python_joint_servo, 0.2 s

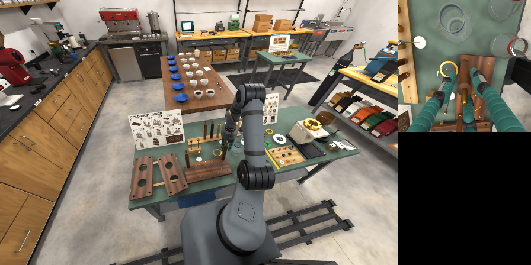R joints 38 -27 43 113 -7 27 -154, 525 -163 179, 0 -1 -100, -68 -74 0, 38. Torso joints 873. Base. Camera 18 150 947, 66 -16 -73, -23 -97 0
arm.servo_j([0.665, -0.478, 0.756, 1.979, -0.130, 0.466, -2.695])
arm.gripper.move(0.038)
torso.move(0.873)
base.move(0.000, 0.000, 0.000)

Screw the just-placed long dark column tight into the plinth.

arm.servo_j([0.662, -0.474, 0.755, 1.983, -0.128, 0.463, -2.671])
